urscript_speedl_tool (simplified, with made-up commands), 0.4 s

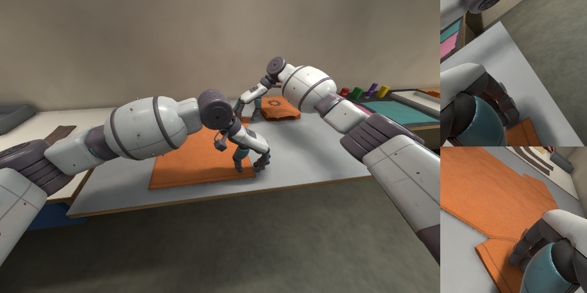R 139 399 669, -4 100 0, -99 -4 -14, 44, tips 21 26 153, 30 90 155, 6 90 154. L 102 400 336, 0 100 0, -99 0 -14, 42, tips 21 -27 153, 30 -89 155, 6 -90 154. Base. Head -8 42. Camera 1226, 0 67 74, 100 0 0

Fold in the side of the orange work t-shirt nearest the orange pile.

right: speedl(in_tool([0.000, 0.000, 0.012, -0.04, 0.00, 0.00]), a=5)
right: rq_move(161)
right: set_thumb([0.000, 0.000, 0.000])
right: set_index([0.000, 0.000, 0.000])
right: set_middle([0.000, 0.000, 0.000])
left: speedl(in_tool([0.000, -0.001, 0.016, 0.00, 0.00, 0.00]), a=5)
left: rq_move(164)
left: set_thumb([0.000, 0.000, 0.000])
left: set_index([0.000, 0.000, 0.000])
left: set_middle([0.000, 0.000, 0.000])
set_base([0.000, 0.000, 0.000])
set_head([0.00, 0.00])
